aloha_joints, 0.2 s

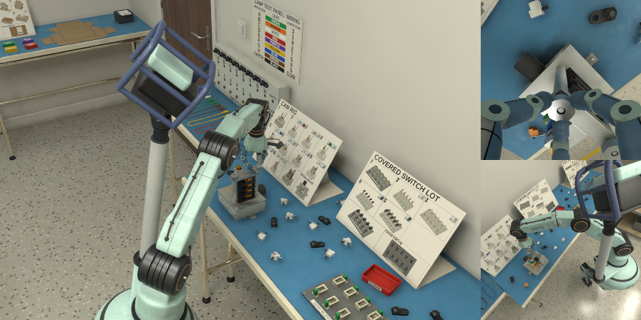R joints -63 40 56 -9 79 -155, 284 550 186, -1 0 -100, -77 -63 1, 21, tips 0 -18 146, 16 9 146, -17 9 146. Torso joints 189. Base. Camera 88 -1042 1284, 7 83 -55, 100 -9 -1
[-1.099, 0.701, 0.983, -0.164, 1.382, -2.702, 0.15, 0.000, -0.018, 0.146, 0.016, 0.009, 0.146, -0.017, 0.009, 0.146, 0.189, 0.000, 0.000, 0.000]

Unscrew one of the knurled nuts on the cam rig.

[-1.099, 0.696, 0.988, -0.163, 1.382, -2.700, 0.05, 0.000, -0.015, 0.145, 0.012, 0.006, 0.144, -0.012, 0.007, 0.144, 0.189, 0.000, 0.000, 0.000]
